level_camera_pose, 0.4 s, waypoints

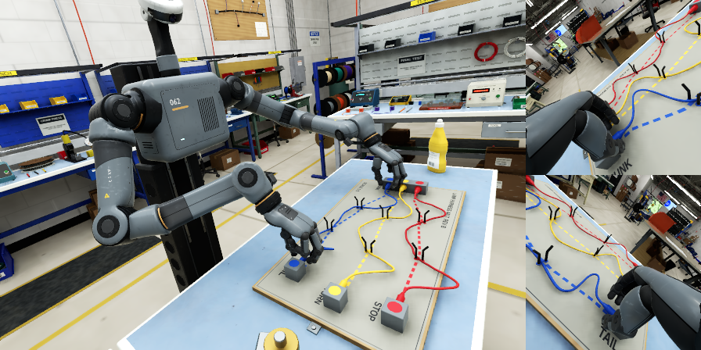R 31 405 527, 0 100 2, 85 1 -52, 28, tips 17 25 123, 26 69 125, 6 69 125, -13 40 66. L 365 404 839, -1 100 -3, -66 1 75, 28, tips 17 -25 124, 26 -69 125, 6 -69 125, -13 -40 67. Base. Camera 454, -5 35 94, 99 16 0
R508601382500600502585501448028t500500500i500500500m500500500r500500500 L591601460499600497434501575028t500500500i500500500m500500500r500500500 B500500500

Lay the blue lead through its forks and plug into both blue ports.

R504582387500600502585501448028 L585582462498600497434501575028t500501500r500500499
